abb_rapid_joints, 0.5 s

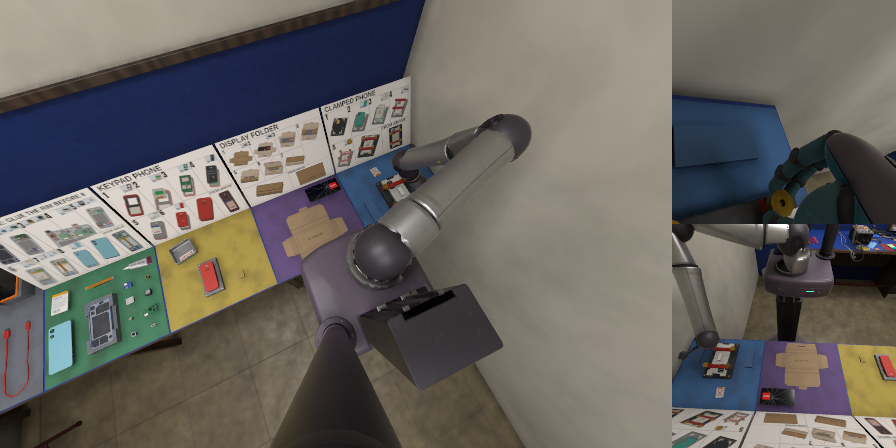R joints 71 80 34 95 76 -69 -22, 301 -390 58, -2 -3 -100, -64 -77 3, 16, tips 17 33 124, 24 62 126, 7 65 126, -10 42 56, -22 41 51. Torso joints 875. Base. Camera -5 128 932, 33 -14 -93, -39 -92 0
MoveAbsJ [71.3,79.6,34.2,94.8,76.2,-68.5,-21.6], vmax, fine, tool0;
g_MoveTo 16.2;
Set_thumb [16.7,32.5,124.0];
Set_index [24.3,62.4,125.6];
Set_middle [6.7,65.0,125.9];
Set_ring [-9.7,42.1,56.2];
Set_little [-22.1,41.4,51.0];
Set_torso [874.7];
Set_base [0.0,0.0,0.0];

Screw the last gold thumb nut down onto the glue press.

MoveAbsJ [73.7,90.8,45.3,63.0,116.8,-89.6,4.1], vmax, fine, tool0;
g_MoveTo 1.3;
Set_thumb [15.6,47.1,119.2];
Set_index [22.3,53.4,123.3];
Set_middle [6.1,54.2,122.0];
Set_ring [-10.2,42.5,55.8];
Set_little [-21.7,41.4,51.2];
Set_torso [875.8];
Set_base [0.0,0.1,0.0];
